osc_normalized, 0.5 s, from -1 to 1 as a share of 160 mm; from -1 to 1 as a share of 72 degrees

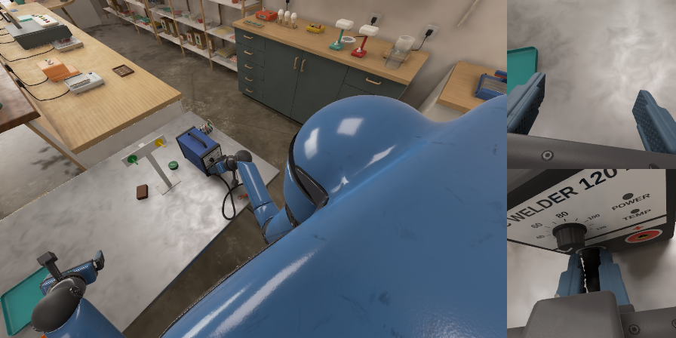R 585 -333 865, 68 26 -69, 0 -94 -35, 20. L 549 224 976, 74 2 -67, -24 -93 -29, 94. Base. Camera 79 -56 1617, 39 -44 -81, -75 -66 0

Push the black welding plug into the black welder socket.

[-0.003, -0.038, -0.024, 0.397, 0.001, 0.000, 1.00, 0.000, 0.000, 0.000, 0.000, 0.000, 0.000, -1.00, 0.000, 0.000, 0.000]
